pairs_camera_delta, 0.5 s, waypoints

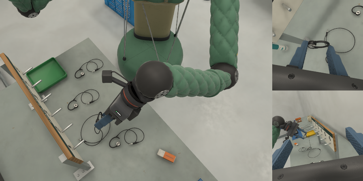R -371 -304 552, 34 88 -32, -94 30 -16, 110. L -94 84 602, -65 53 54, 31 -47 83, 39. Camera 758, 0 -41 -91

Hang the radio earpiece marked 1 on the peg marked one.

R: rotation rx=-0.1 ry=+0.0 rz=+0.0 | L: position x=+7 y=+1 z=-20 rotation rx=+16.5 ry=-15.8 rz=-11.9 grip=-6
